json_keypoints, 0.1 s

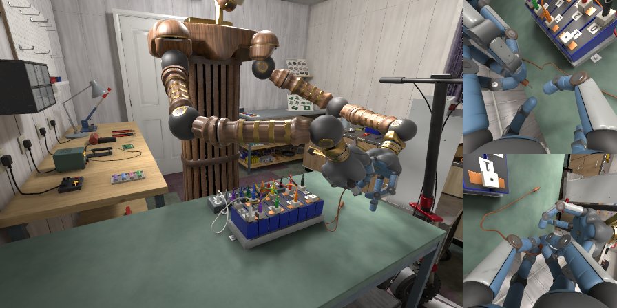R 785 151 199, -7 70 -71, 66 57 49, 6, tips 0 -12 178, 15 0 180, 0 14 179, -11 0 179. L 780 195 152, 7 -70 -71, -100 -8 -2, 24, tips 0 22 163, 152 0 152, 0 -22 163, -143 0 161. Base. Camera 1189 -501 529, -84 42 -33, 45 90 1
{"right": {"points": [793.3, 67.4, 284.2, 776.4, 143.9, 192.4, 793.6, 158.8, 205.4], "thumb": [0.0, -12.2, 178.5], "index": [14.6, 0.1, 179.7], "middle": [0.1, 13.6, 179.0], "ring": [-11.4, -0.4, 179.0]}, "left": {"points": [771.4, 279.9, 237.1, 757.7, 193.7, 151.8, 802.0, 197.2, 152.7], "thumb": [0.0, 22.0, 162.9], "index": [151.9, 0.0, 151.7], "middle": [-0.2, -22.0, 163.0], "ring": [-142.8, -0.2, 160.6]}, "base": [0.0, 0.0, 0.000]}

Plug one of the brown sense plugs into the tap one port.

{"right": {"points": [793.3, 67.1, 284.3, 778.5, 145.8, 194.4, 791.6, 157.2, 204.4], "thumb": [0.0, 0.8, 170.5], "index": [-7.4, -0.9, 165.7], "middle": [-0.9, -7.4, 166.0], "ring": [8.7, 0.6, 166.0]}, "left": {"points": [769.5, 317.0, 247.7, 755.8, 230.3, 162.9, 799.8, 233.9, 163.6], "thumb": [0.0, 22.2, 162.9], "index": [148.5, 0.0, 154.6], "middle": [-0.3, -22.3, 163.0], "ring": [-146.1, -0.2, 157.0]}, "base": [-0.1, 0.0, 0.000]}
